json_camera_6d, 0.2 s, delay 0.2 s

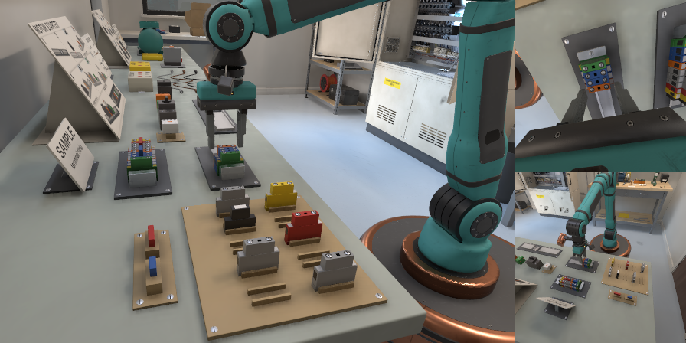R -66 -63 738, -5 91 42, -96 8 -28, 50. Camera 312, 5 -91 -42
{"arm": {"position": [-0.066, -0.063, 0.738], "rotation": [0.286, 0.412, -0.865, -0.957, 0.077, -0.280], "gripper": 0.050}}

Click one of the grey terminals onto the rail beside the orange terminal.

{"arm": {"position": [-0.054, -0.055, 0.658], "rotation": [0.287, 0.413, -0.865, -0.957, 0.078, -0.280], "gripper": 0.050}}
